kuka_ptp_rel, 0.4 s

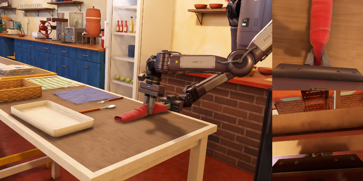R joints -11 -1 1 74 -40 21 162, 499 -54 18, 81 59 0, -59 81 0, 18. L joints 36 -6 -34 55 -48 -82 116, 555 -13 17, 14 10 -98, 59 -81 1, 19. Torso joints 791. Base. Camera 789 1082 362, -16 -96 -22, -99 15 5

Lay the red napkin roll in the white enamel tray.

R: PTP_REL {A1 -0.38, A2 -0.44, A3 0.94, A4 0.30, A5 -1.02, A6 -0.37, A7 -0.62}
R: GRIP(32.8)
L: PTP_REL {A1 -0.02, A2 0.00, A3 0.04, A4 0.06, A5 -0.04, A6 -0.05, A7 0.01}
L: GRIP(15.2)
